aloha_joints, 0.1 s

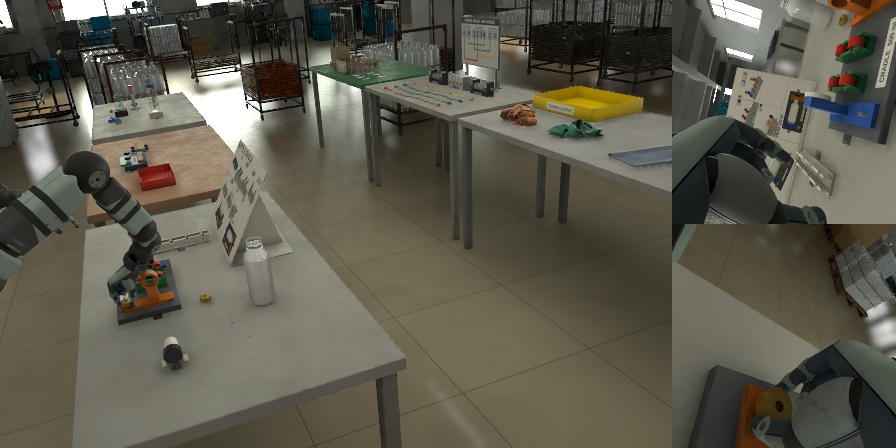R joints 125 18 5 101 -23 -40 -107, 429 -154 38, 0 0 -100, -35 94 0, 12, tips 13 21 104, 13 56 105, 6 37 60, -8 34 53. L joints 126 60 50 121 19 7 -100, 524 156 173, 47 -5 -88, -43 86 -28, 30, tips 13 -10 105, 13 -68 105, 5 -36 62, -8 -34 55. Torso joints 667. Base. Camera -423 -1373 794, 78 49 -40, 49 -86 -10
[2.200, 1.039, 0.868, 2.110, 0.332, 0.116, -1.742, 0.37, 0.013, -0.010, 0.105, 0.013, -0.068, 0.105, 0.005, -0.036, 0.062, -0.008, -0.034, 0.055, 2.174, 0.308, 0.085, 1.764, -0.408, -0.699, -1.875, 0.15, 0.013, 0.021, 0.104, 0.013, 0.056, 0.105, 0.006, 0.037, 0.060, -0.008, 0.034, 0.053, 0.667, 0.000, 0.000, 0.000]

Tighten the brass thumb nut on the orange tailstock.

[2.199, 1.038, 0.868, 2.109, 0.332, 0.115, -1.742, 0.38, 0.013, -0.010, 0.105, 0.013, -0.068, 0.105, 0.005, -0.037, 0.061, -0.008, -0.034, 0.055, 2.183, 0.324, 0.088, 1.784, -0.399, -0.660, -1.840, 0.00, 0.017, 0.059, 0.085, 0.020, 0.020, 0.085, 0.006, 0.037, 0.058, -0.008, 0.034, 0.051, 0.667, 0.000, 0.000, 0.001]
